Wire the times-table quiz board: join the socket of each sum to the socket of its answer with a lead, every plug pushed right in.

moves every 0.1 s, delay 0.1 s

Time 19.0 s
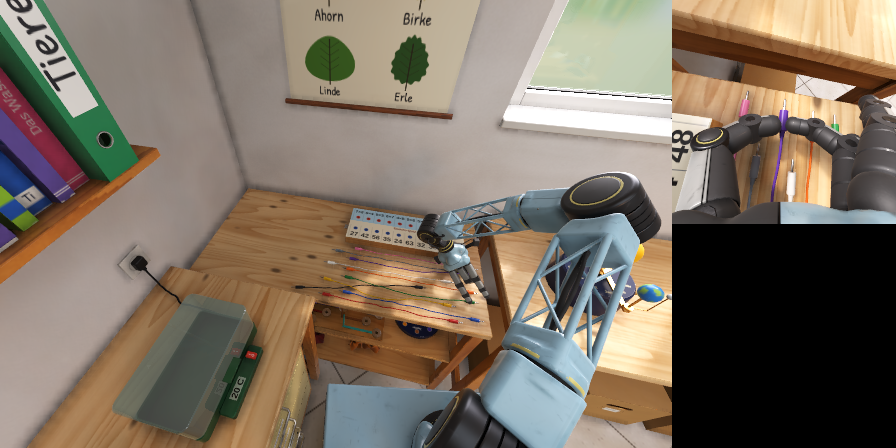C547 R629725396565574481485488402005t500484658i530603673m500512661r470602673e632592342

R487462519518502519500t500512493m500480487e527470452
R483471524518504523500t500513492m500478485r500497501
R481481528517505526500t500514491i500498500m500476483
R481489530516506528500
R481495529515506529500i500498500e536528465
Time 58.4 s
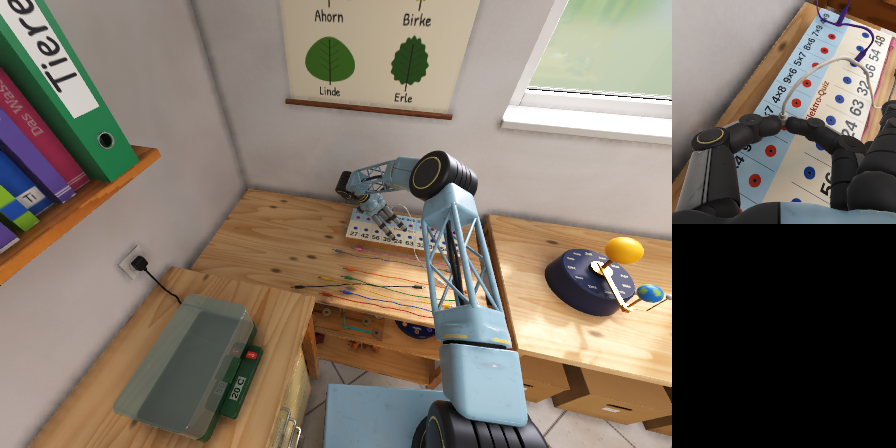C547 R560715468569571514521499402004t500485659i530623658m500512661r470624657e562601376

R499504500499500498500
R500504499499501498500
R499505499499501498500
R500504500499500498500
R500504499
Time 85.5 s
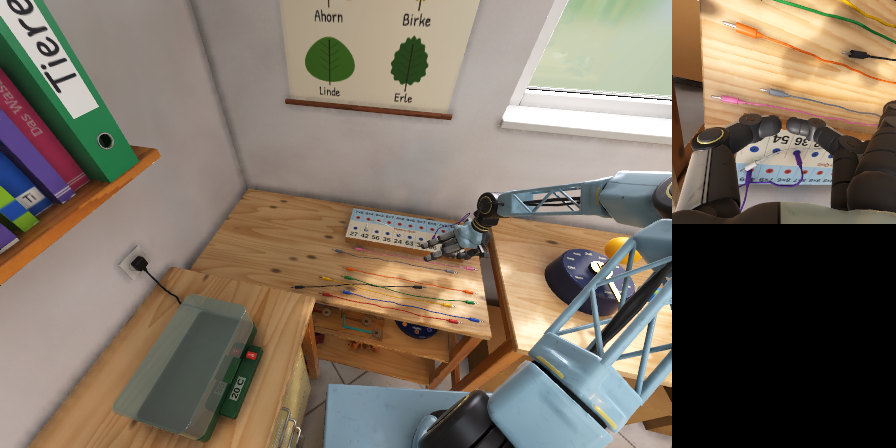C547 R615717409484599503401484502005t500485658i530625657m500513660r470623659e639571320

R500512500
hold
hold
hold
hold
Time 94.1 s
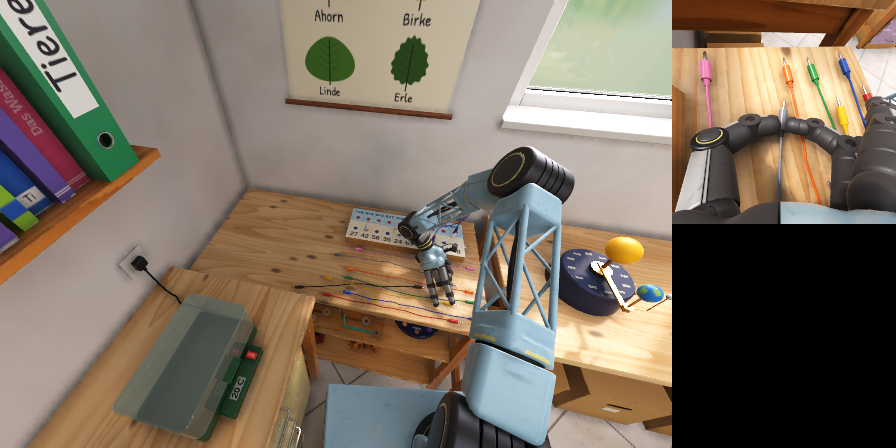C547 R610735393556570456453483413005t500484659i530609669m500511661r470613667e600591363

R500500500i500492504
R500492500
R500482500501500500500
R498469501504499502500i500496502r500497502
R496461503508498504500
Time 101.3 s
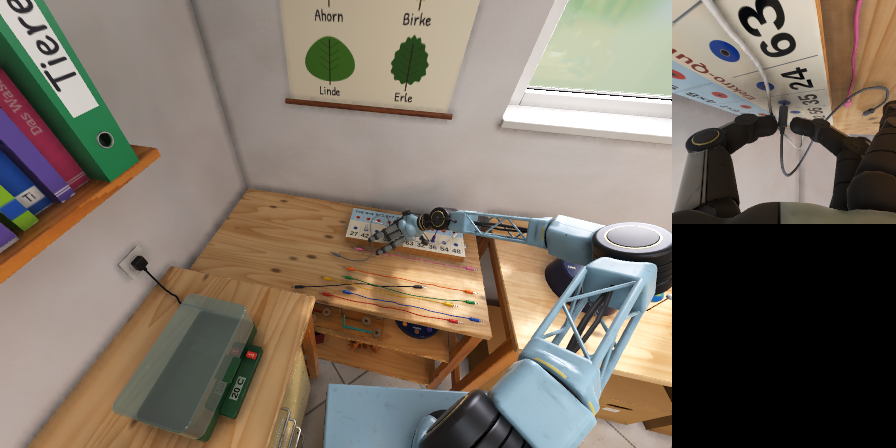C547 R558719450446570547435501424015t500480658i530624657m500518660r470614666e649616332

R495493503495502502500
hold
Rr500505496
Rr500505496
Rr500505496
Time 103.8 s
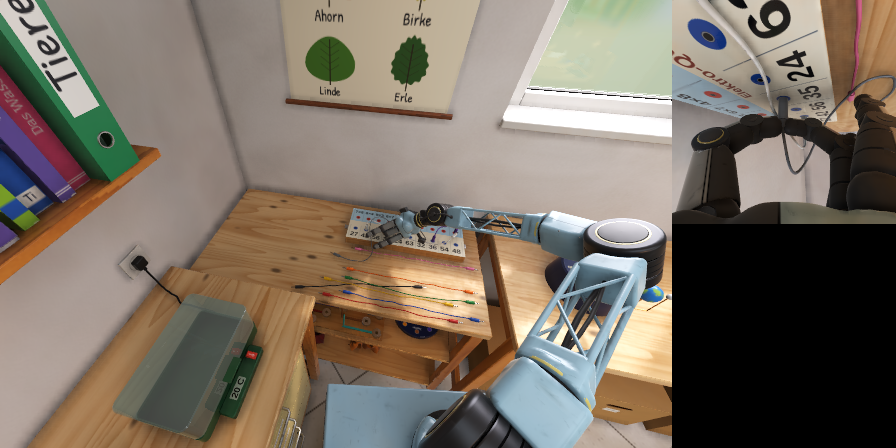C547 R555720453446571545433496425000t500487656i530599675m500508658r470603673e647616335

R500509498
hold
hold
R500504499t500512495i500503498m500482490r500504498
R500500500t500504498i500512493m500493496r500513491
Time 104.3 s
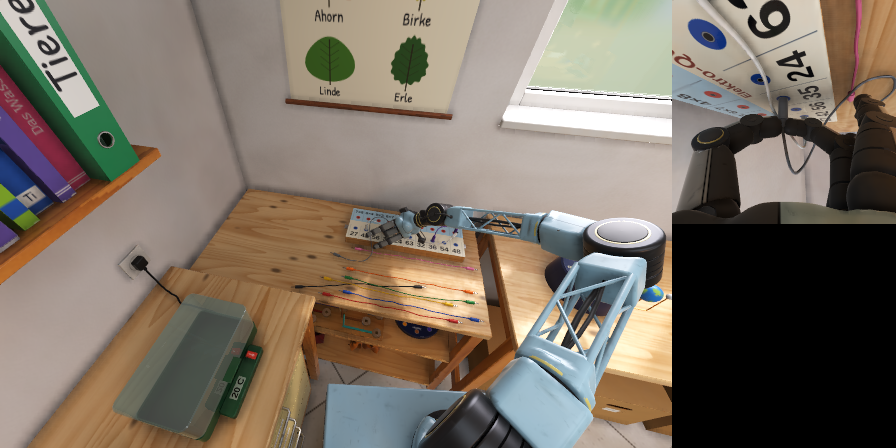C547 R555720453446571545433496426000t500487656i530599675m500508658r470603673e647616335

R500499500t500496501i500519487m500506501r500518486
R501498499t500493502m500511502r500513490
R506494495t500492502i500513490m500511502r500510492
R513489490t500494501i500510492r500507494
R520480488504497497500t500498500i500506495m500502500
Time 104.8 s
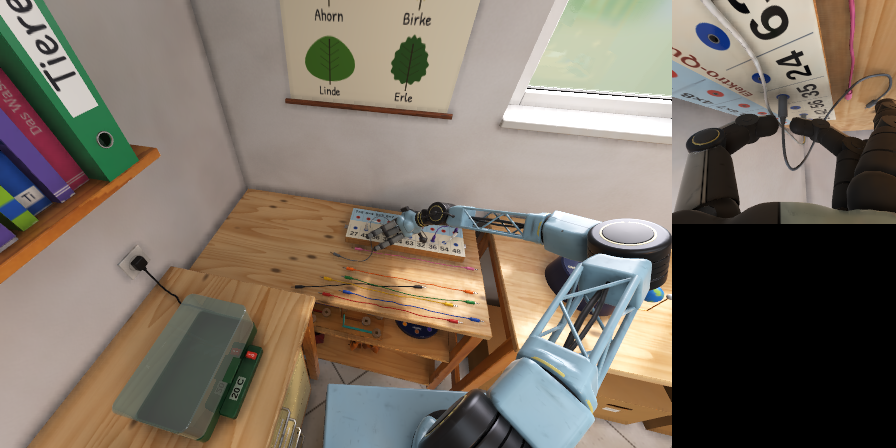C547 R557718451446571545433496426016t500480658i530621661m500519660r470622659e648615333

R523473488508493492500r500501499
R522467491513489488500m500499500r500503497
R520463495516487485500r500503497
R516455497514489487500
R515451497510492490500
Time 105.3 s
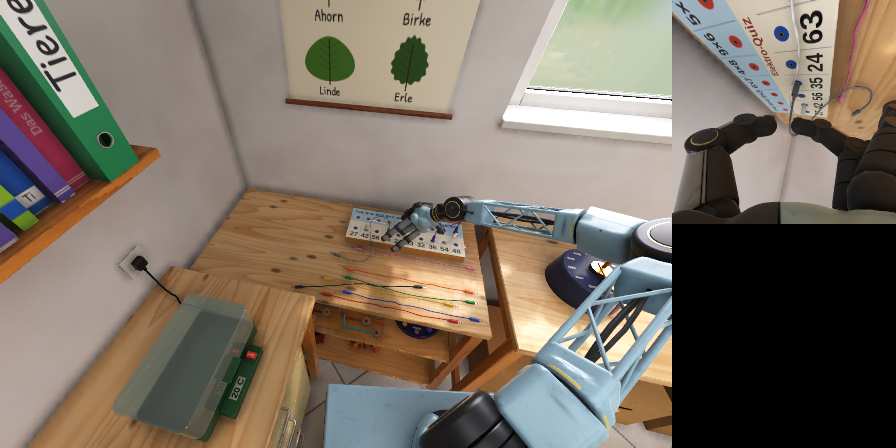C547 R568702447451571551448523418017t500479658i530624657m500519660r470623659e653603322

R524466493507494488500
R534486488506494483500
R534498487505490477500e484454492
R528499489503486473500e477455500
R524499492501482471500
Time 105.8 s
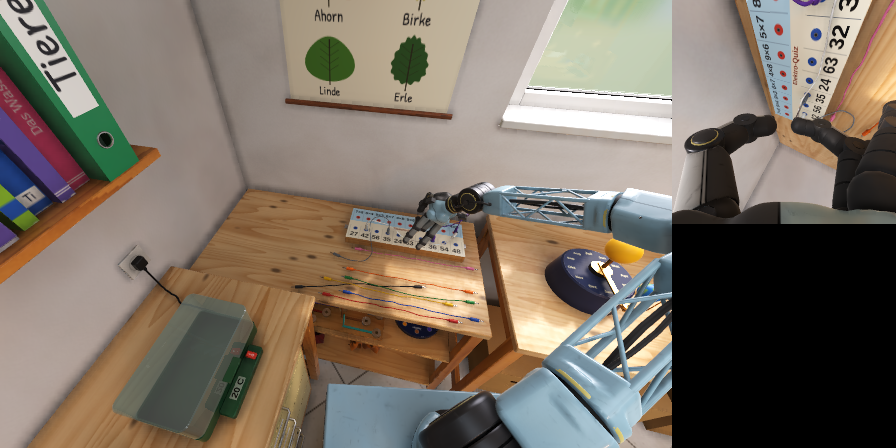C547 R582690442466578553472546416017t500479658i530624657m500519660r470622659e651584313

R523499493499479472500
R523499493496477473500
R521500493494476474500
R519501494494476475500
R520501494494476475500
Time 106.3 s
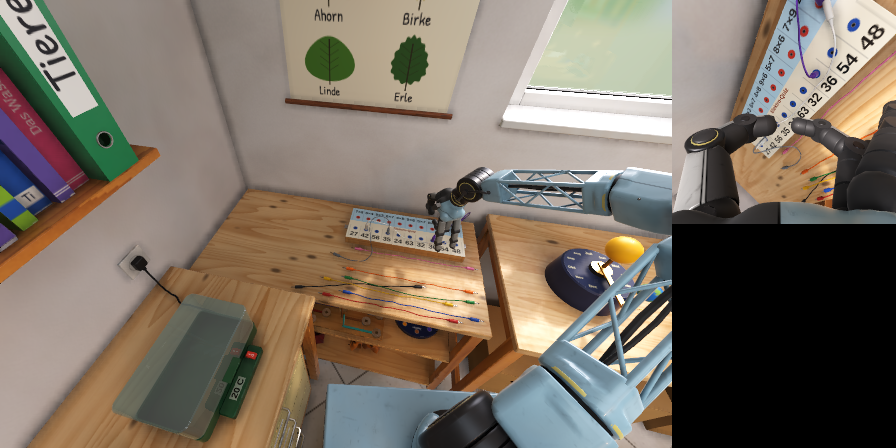C547 R595690437488591541530542414017t500479658i530624657m500519660r470622659e645573315

R522502494495477473500
R522505494496480471500
R523510495499485469500
R525515496501490469500e465482525
R525523500503497470500e468498534
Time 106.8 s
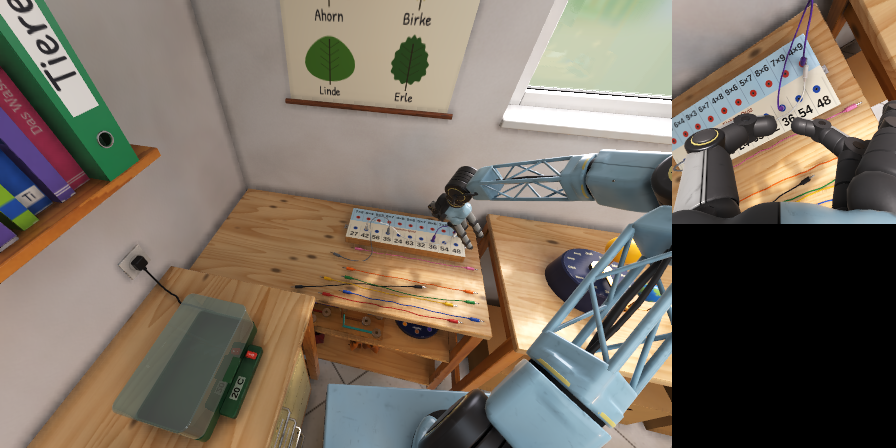C547 R608693434521591536572511431017t500479658i530624657m500519660r470622659e633565321

R524529505504503471500e471515543
R516534511505508476500
R508534514505511481500
R503529513503511488500
R501522511502508493500
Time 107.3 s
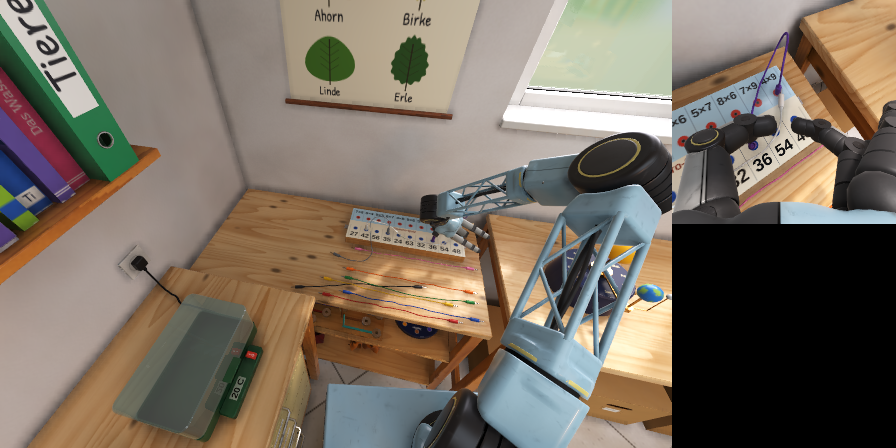C547 R618708438558573537565486425017t500479658i530624657m500519660r470622659e620573341

R501512505501505497500
R500506501
hold
hold
hold
hold
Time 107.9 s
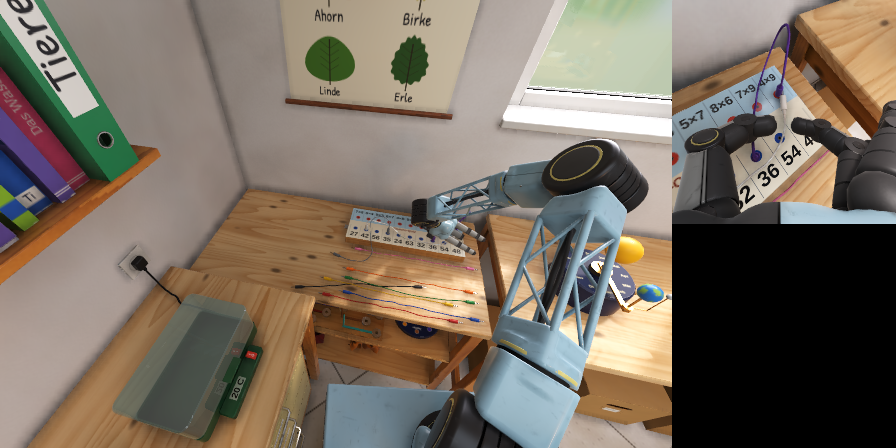C547 R618713440563570534560485421017t500479658i530624657m500519660r470622659e617580349

hold
R504504502500499500500
R509508504500497500500
R515513506500494500500
R517516507500492500500
R517519508500493500500
R516520508e511518501
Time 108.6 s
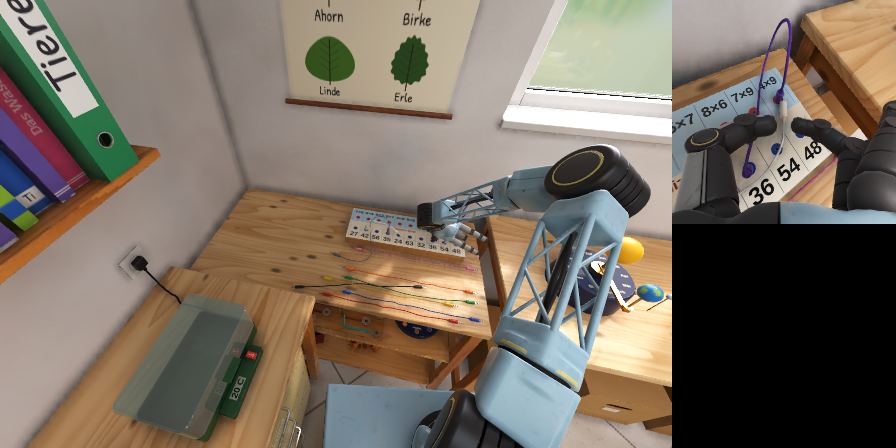C547 R623717443560570538565484426017t500479658i530624657m500519660r470622659e620583348

R511517506
R506512503
R502505502
R501502500
hold
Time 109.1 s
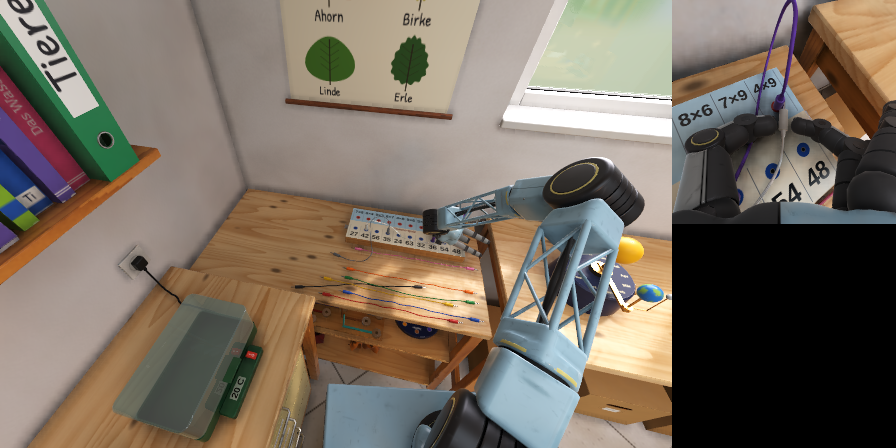C547 R628725445559570540567484428017t500479657i530624657m500519660r470622659e623590349

hold
R501500500t500501501m500498500r500502498
R501499500t500504500m500495500
Rm500495500
Rt500504500m500495500r500503497
Rt500504500m500495500
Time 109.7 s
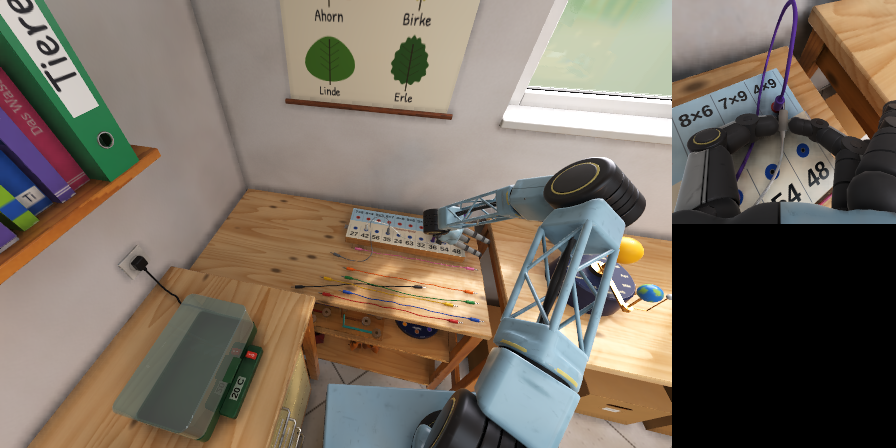C547 R628724445559570540567485428010t500482658i530624657m500515660r470621660e623589349

R500501500m500495500
Rt500504500m500495500
Rt500504497i500497502m500491495r500502498
Rt500510494i500493506m500482489r500499501
Rt500515490i500492506m500475482r500495504
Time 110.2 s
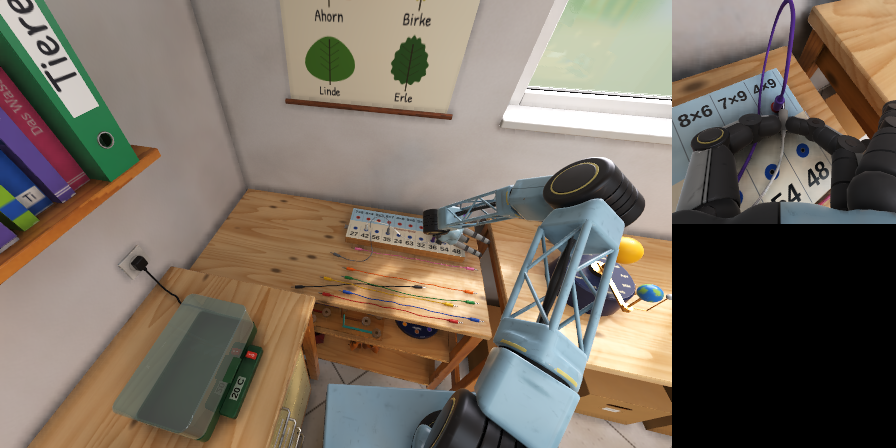C547 R628725445559570540567484428005t500484658i530623658m500512662r470620661e623590349

Ri500492506m500475483r500493505
Ri500492506r500492506
Ri500492505r500492505
Ri500492505r500492505
R499499499i500492505r500494504
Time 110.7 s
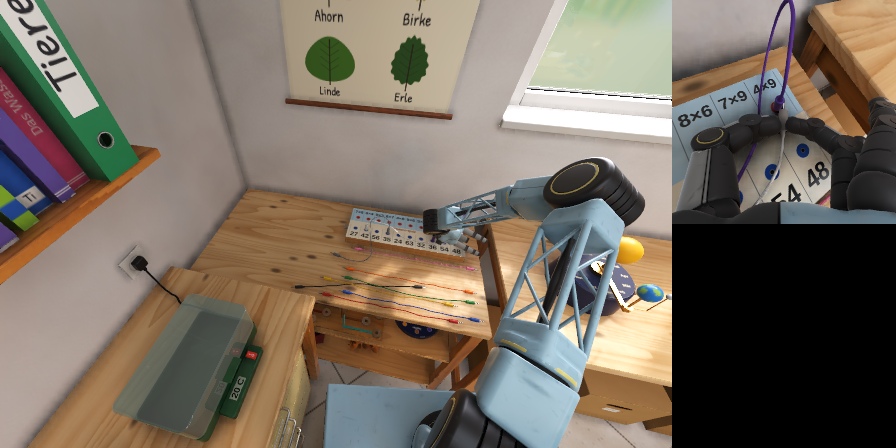C547 R628725445559570540567484428004t500484658i530611667m500512661r470611668e623590349

R496492498i500492505r500493504
R492482496501500500500i500492505r500495503
R486470493503501504500i500491504
R481462491506502508500t500516490i500494503m500475483r500498501
R478458491508503512500e510467472
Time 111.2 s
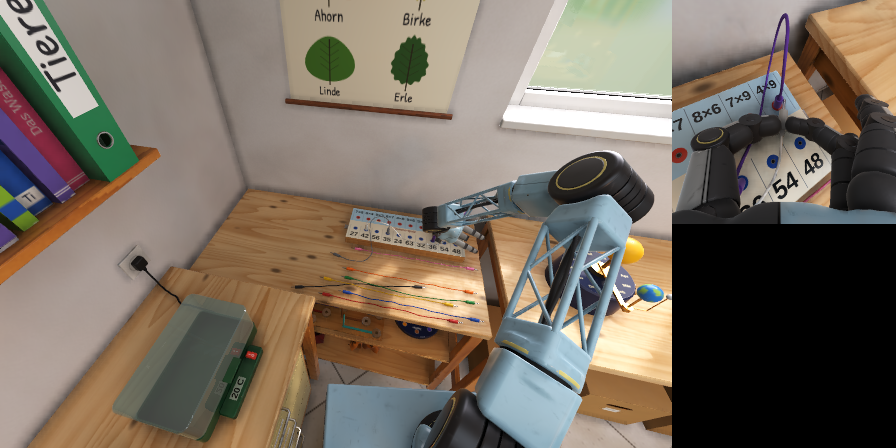C547 R625718443558570541567487427004t500484659i530598675m500512661r470601674e622583346

R476459493509505515500
R475462497509507518500
R472465500509508520500i500499500r500499500
R470469503509508522500
R469473506509509523500r500498501e515493479
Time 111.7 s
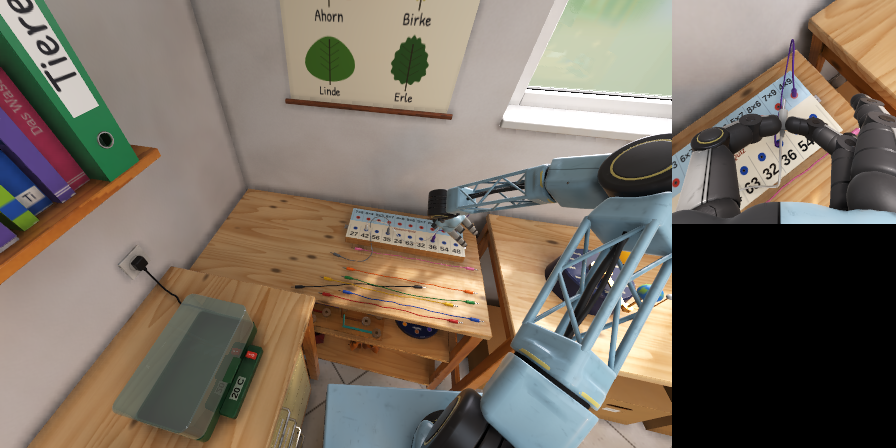C547 R612698441543577548559517421004t500484659i530595676m500512661r470599675e627568333

R468479509507510524500r500497501e516501484
R467485512506511525500
R467490516505511526500
R469494517503511527500r500498501
R470498518502511528500
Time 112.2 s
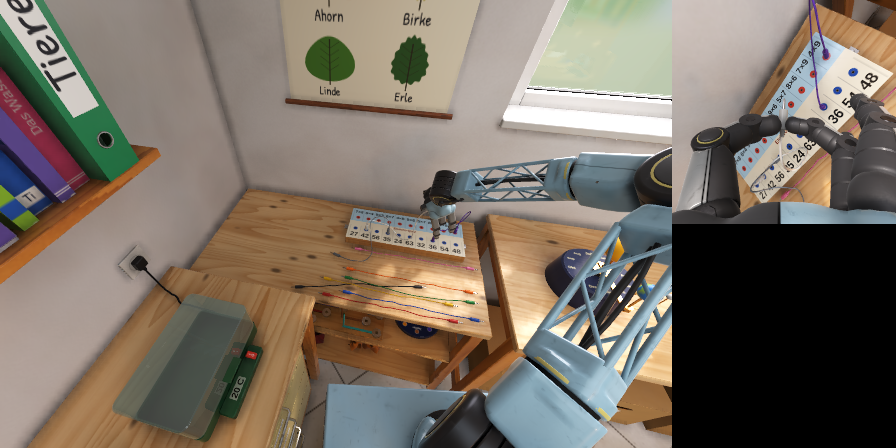C547 R595688446518583553529546416004t500484659i530594676m500512661r470596676e633569326

R471501519501512528500e520533502
R472504519499512528500
R473508519498512528500
R474511518497511529500
R475515517496511529500
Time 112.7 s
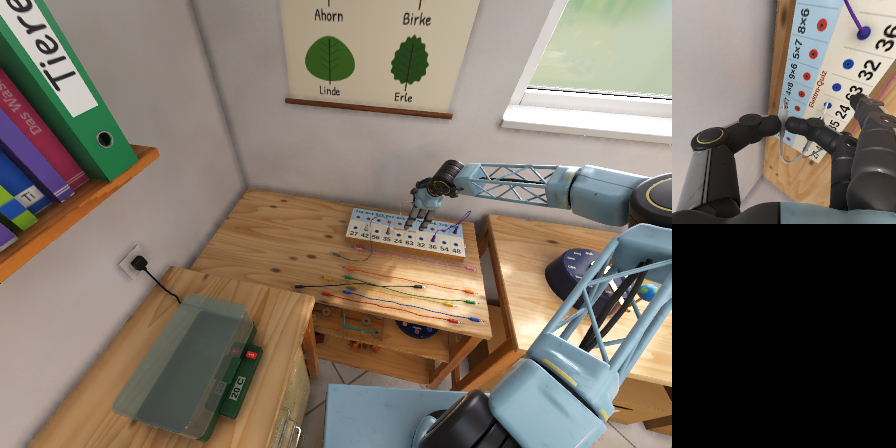C547 R579688456488585552485550415004t500484659i530594676m500512661r470594677e641585328

R478520516495511529500
R480524515494511528500
R483527513493511527500
R486530511492511526500
R489533509492511524500
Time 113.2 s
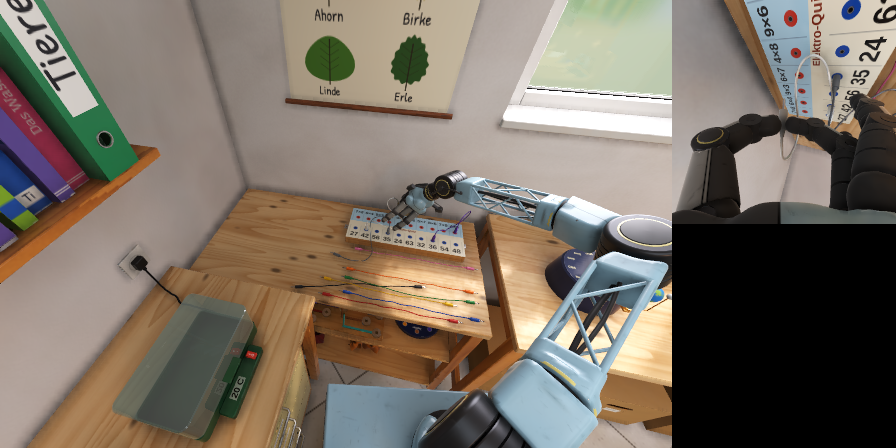C547 R567698464458576549448524418004t500484659i530594676m500512661r470594677e649614332

R492534507493510522500
R494530505494507517500
R496523503496505511500
R497512502
R499505500
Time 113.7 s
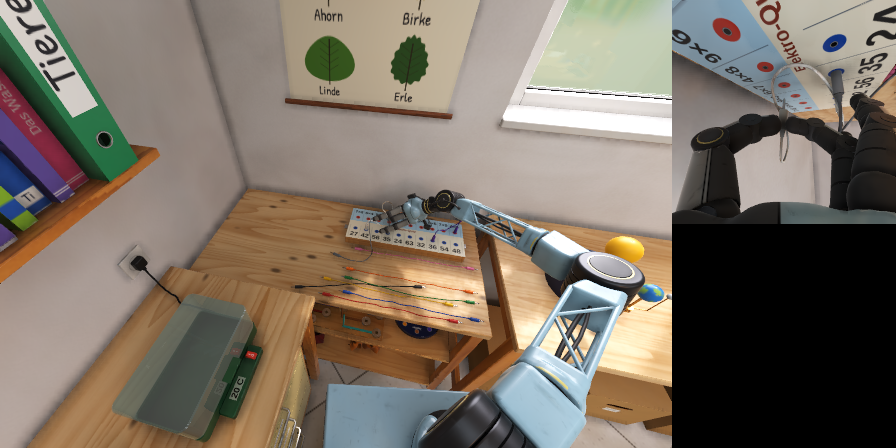C547 R563713467441565548433494426004t500484659i530594676m500512661r470594677e650641332

hold
R500500500
Ri500506497r500507497
Ri500514493r500514493
Ri500514492r500514492
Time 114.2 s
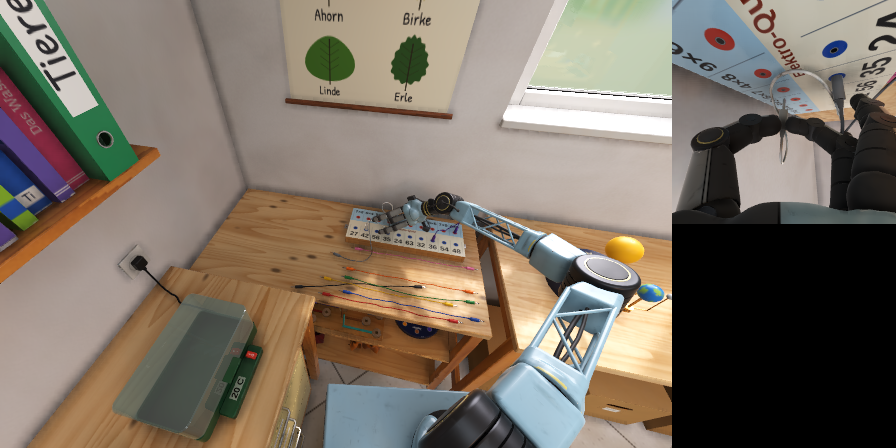C547 R563715468441565548433494426004t500484659i530596676m500512661r470596676e650643332

Ri500513492r500513492
Ri500513491r500513491
Ri500512491r500513490
Ri500510492r500511491
Ri500507495r500508493
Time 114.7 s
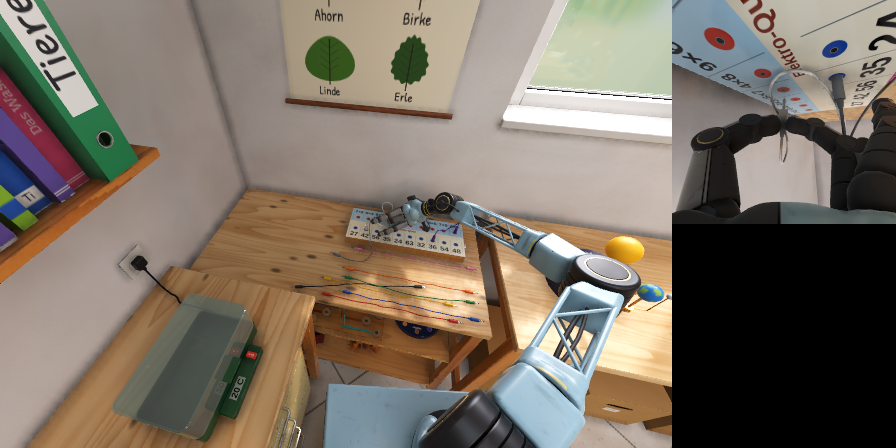C547 R563715468441565548433494426004t500484659i530617662m500512661r470618663e650643332

hold
hold
R500501500499500500500
R501502501498499498500
R501503501497498497500
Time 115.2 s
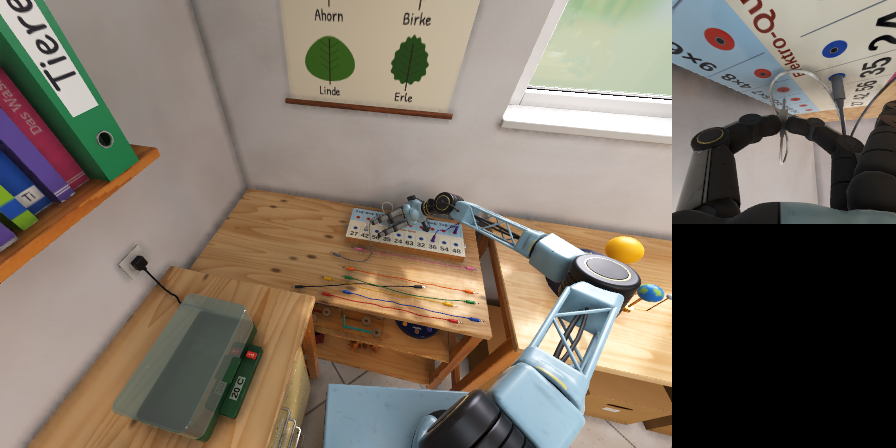C547 R563715468441565548433493426004t500484659i530625657m500512661r470626656e650643332

R501503501496497496500
R500503501497498497500
R499504500
R500504499
R501504499
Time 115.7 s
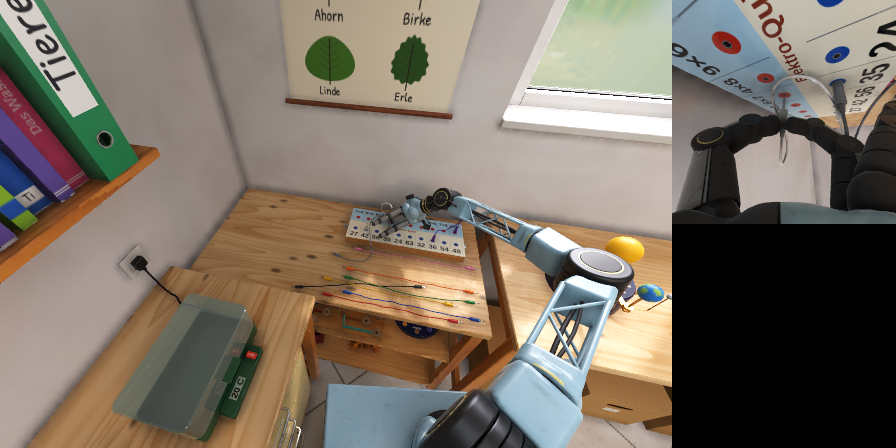C547 R563717468443570543435493425004t500484659i530624657m500512661r470626656e648640335

R500503500
R500503500
R500502500
R500502500
R499502499
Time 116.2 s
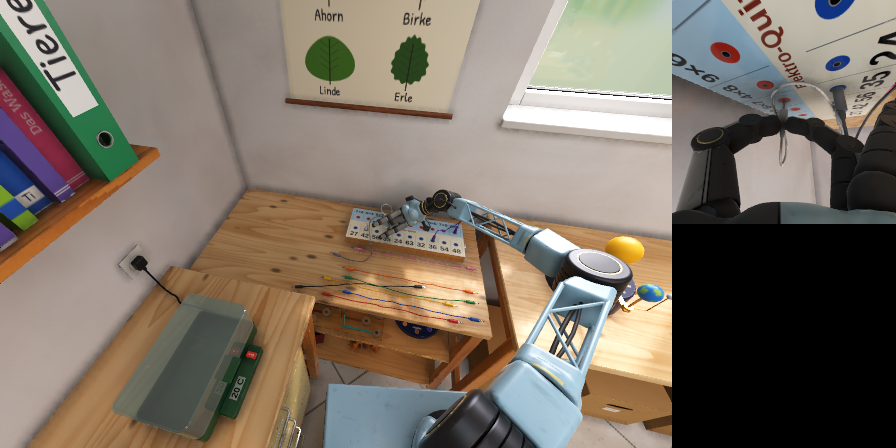C547 R563718468443570543435493425004t500484659i530624657m500512661r470626656e648642335

hold
R499502499
R499502499
R498503499
R499504499
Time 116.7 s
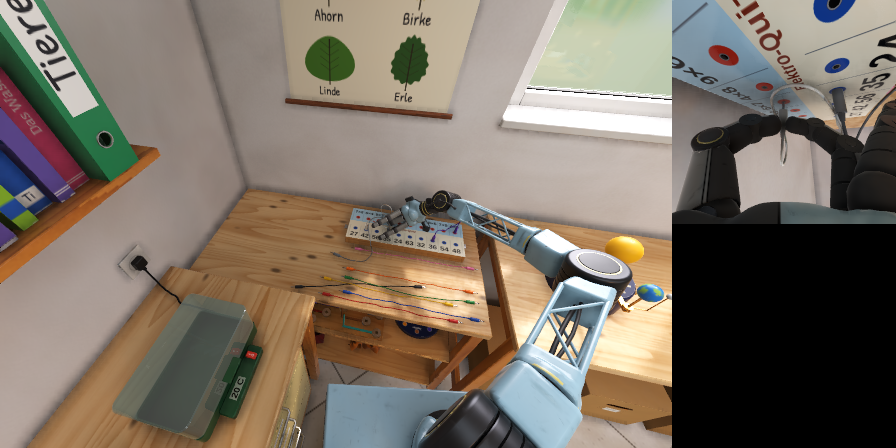C547 R563719468443570543435493425004t500485659i530624657m500512662r470626656e648642335

R499505499
R499505499
R499505499
hold
hold
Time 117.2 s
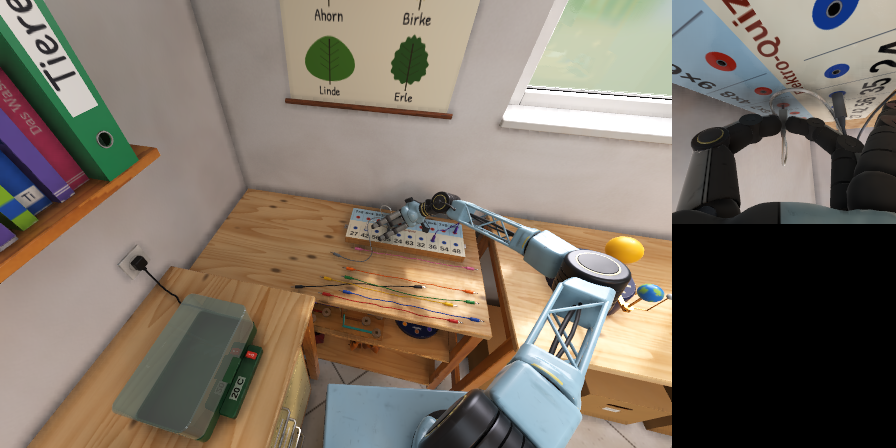C547 R563720467443570543435493425004t500485658i530624657m500512662r470626656e647642335

Rt500504498m500487491r500499501
Rt500498499m500503497
Rt500494500m500507497
Rt500494499m500508498
Rt500496500m500508500
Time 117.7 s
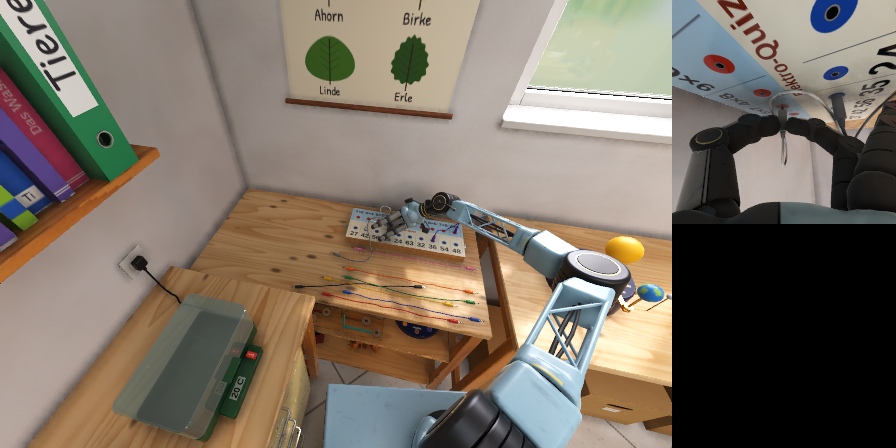C547 R563721467443570543435493425008t500483658i530624657m500514659r470625657e647643335

Rt500499500
Rt500501500
R498496501499500500500m500503501
R497492501499501500500m500502501
R495490502499501500500
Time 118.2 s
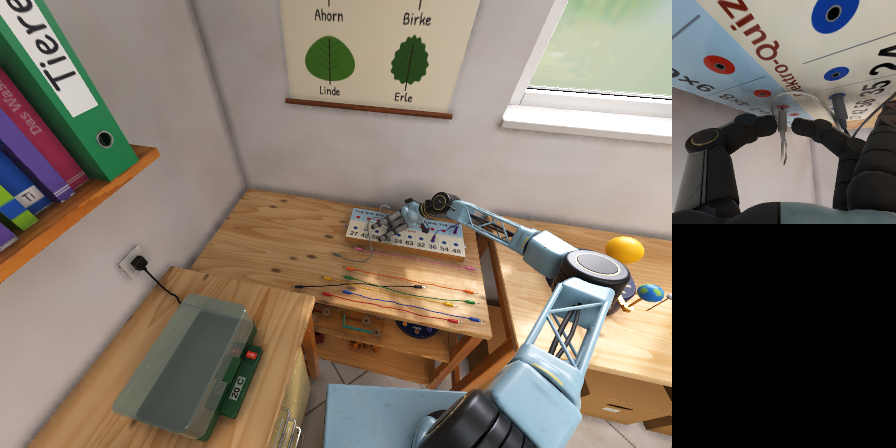C547 R562720467443570543435492425017t500480658i530624657m500520659r470625657e647643335

R495491502499501500500m500500501
R496494502
Rm500499501
R500499500m500498500
Rm500498500
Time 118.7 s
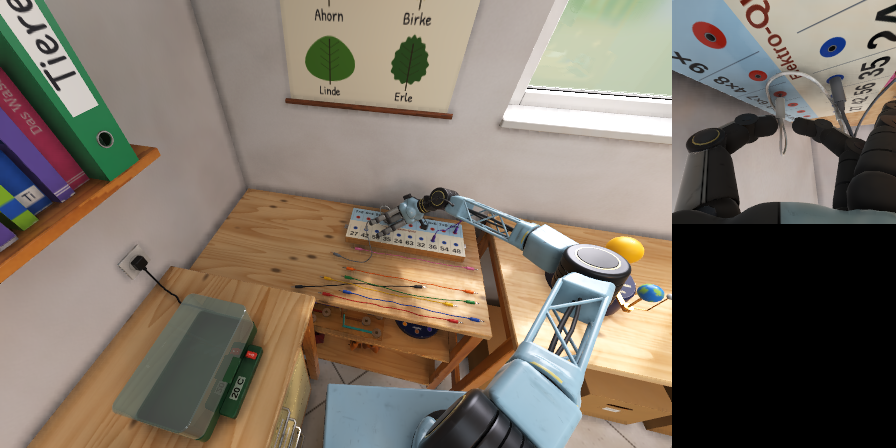C547 R561717468443570542434491425017t500480658i530624657m500520660r470625657e646639337

Rm500499500
Rt500503500m500497500
Rt500504500m500495500
Rt500504500m500495500
Rt500504500m500495500
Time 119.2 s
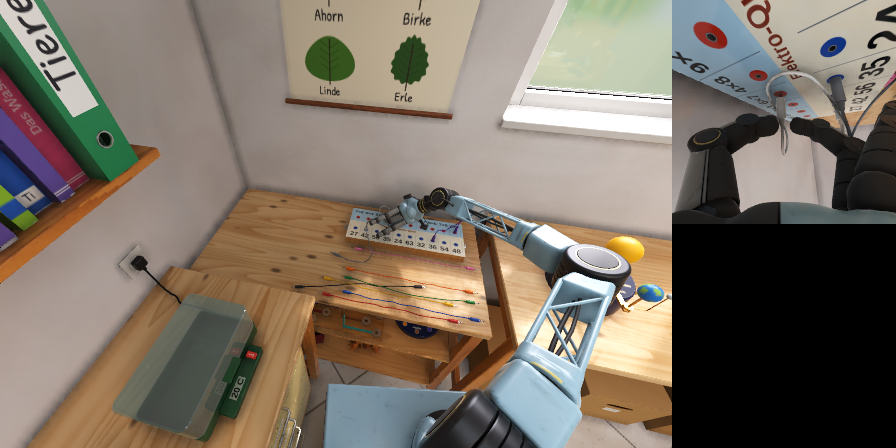C547 R561717468443570542434491425012t500482658i530624657m500517660r470625657e646639337

Rt500499500m500495500
Rt500498500m500495500
Rt500499500m500499500
Rt500507497i500498501m500491495r500496503
Rt500513493i500495504m500484489r500493506
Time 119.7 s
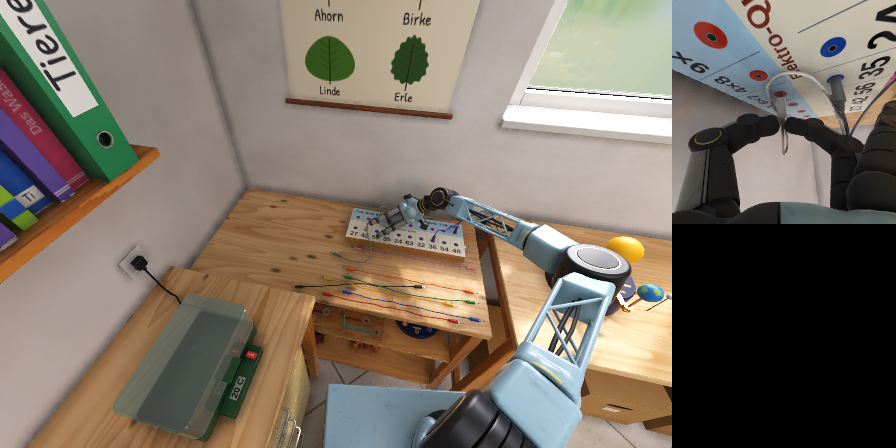C547 R561717468443570542434491425005t500482658i530624657m500511660r470625657e646639337

Rt500516491i500492507m500478485r500493506
R499502500t500516490i500493505m500477484r500492506
R499505501t500516490i500494504r500492506
R498507501i500495504r500492506
R498510501t500516490i500492505r500492505
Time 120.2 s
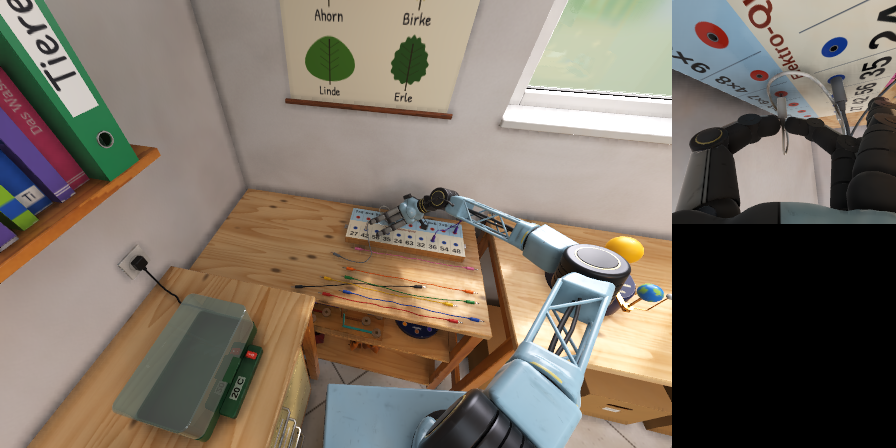C547 R561717469443570543434492425005t500483658i530612667m500511661r470614665e646639337

R497512500t500516491r500492505
R497512500r500492505
R497512500i500496502r500492505
R497514501i500495502r500494503
hold
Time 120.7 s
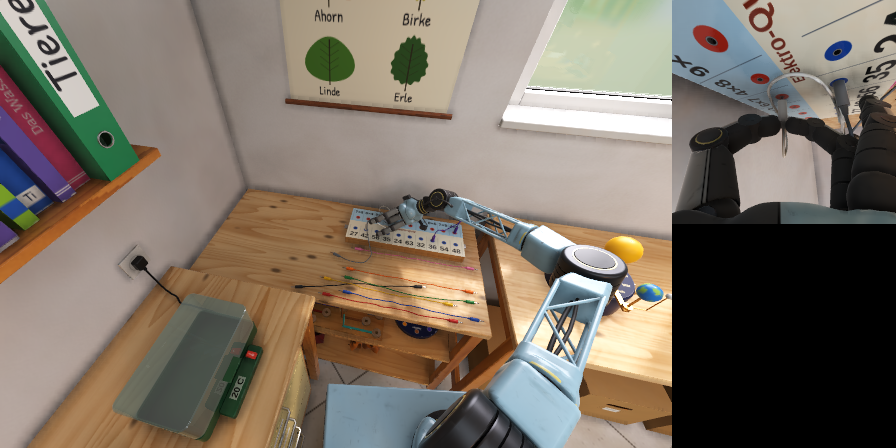C547 R561718469443570543434492426005t500484658i530604672m500512660r470602673e646640338

R497513500i500495502
Ri500495502m500476485r500497501
hold
Rr500496502
R497512500
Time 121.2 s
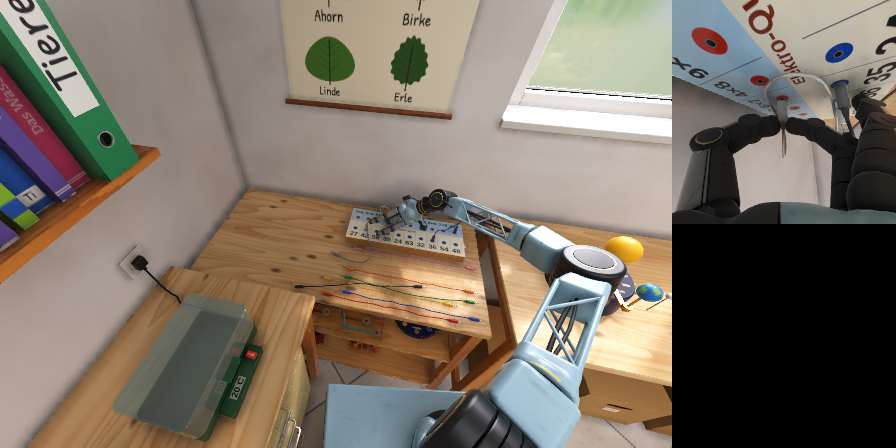C547 R560719470443570543434492426005t500484658i530595676m500512660r470597675e646641338

R498514500
hold
R498514499
hold
hold
hold
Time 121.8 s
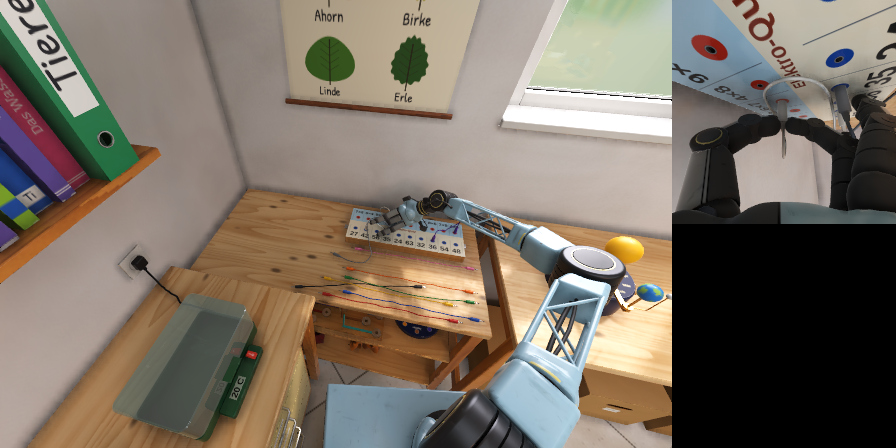C547 R561720469443570542434491426005t500484658i530596675m500512660r470596676e646641338

hold
hold
hold
R499505500
R500501500t500513493i500503499m500480488r500503498
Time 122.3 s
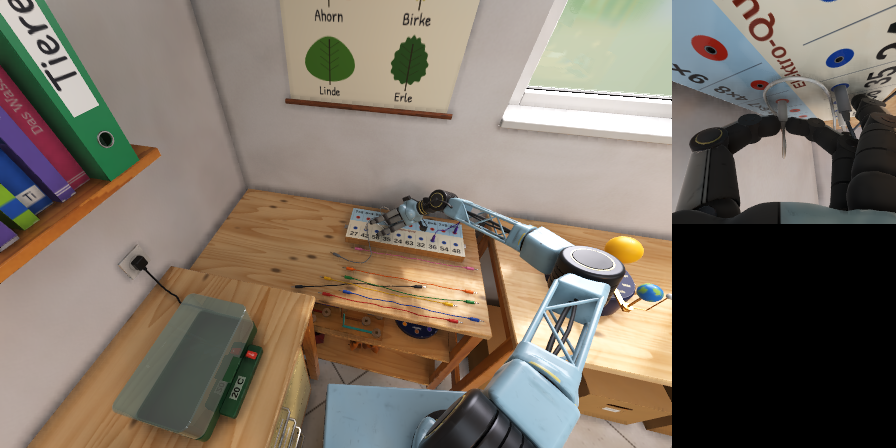C547 R561720469443570542434491426005t500484658i530596675m500512660r470596676e646641338

R500500500t500505496i500512494m500492494r500516491
R500498499t500497499i500523486m500504499r500523485
R505494495t500495500i500520487m500507500r500522485
R512489490501500499500t500494501i500515488m500509501
R520481487505500496500t500496500i500509493m500506501r500508494
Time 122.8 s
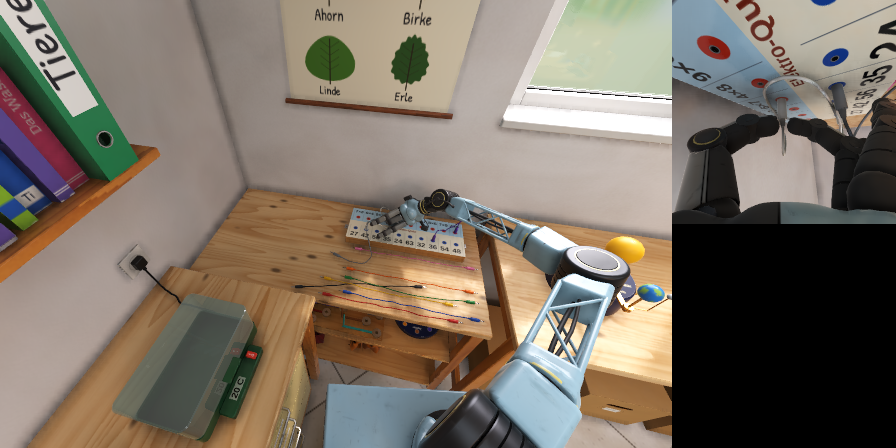C547 R562718467443571542434491426012t500481658i530618663m500516659r470620661e647640336

R523475488509500492500t500499500m500502500
R519473491513500489500e514458481
R514475495514500487500m500499500e508456486
R512476496514500487500e503452489
R511466497514500488500e498443490
